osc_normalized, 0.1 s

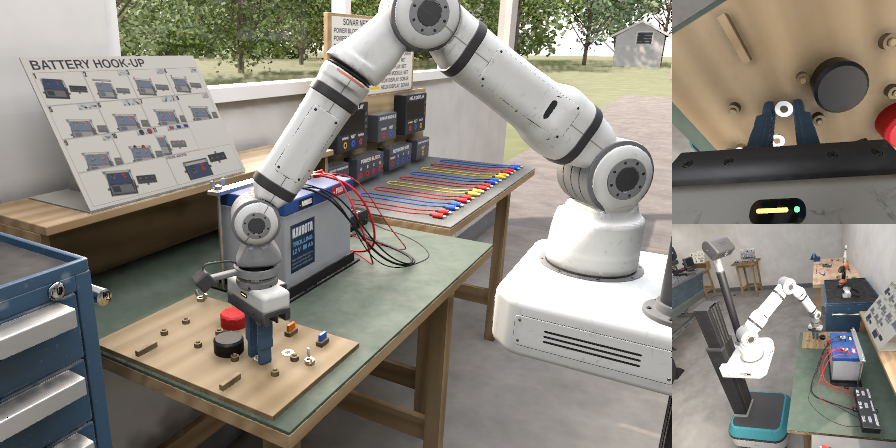R 479 378 21, 0 0 -100, 94 -33 0, 20. Base. Camera -48 1008 487, 50 -82 -30, -85 -52 1

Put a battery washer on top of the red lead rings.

[0.000, 0.003, 0.061, 0.000, 0.000, 0.000, 0.71, 0.000, 0.000, 0.000]
